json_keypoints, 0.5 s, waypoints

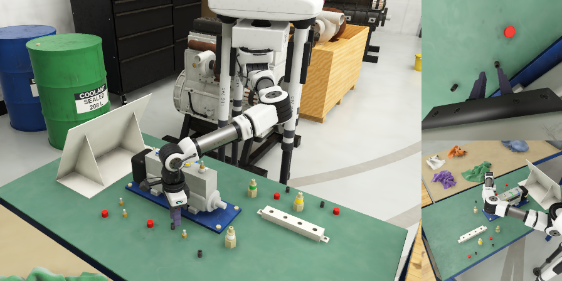R 827 -108 55, 0 0 -100, -78 -62 0, 26. Base. Camera 1612 250 809, -83 -26 -48, -30 95 1
{"arm": {"points": [827.6, -108.2, 175.3, 845.0, -93.8, 55.2, 809.2, -122.5, 55.4]}, "base": [0.0, 0.0, 0.000]}

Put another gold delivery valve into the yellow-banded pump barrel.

{"arm": {"points": [842.2, -77.1, 175.3, 859.8, -62.6, 55.3, 823.9, -91.2, 55.4]}}
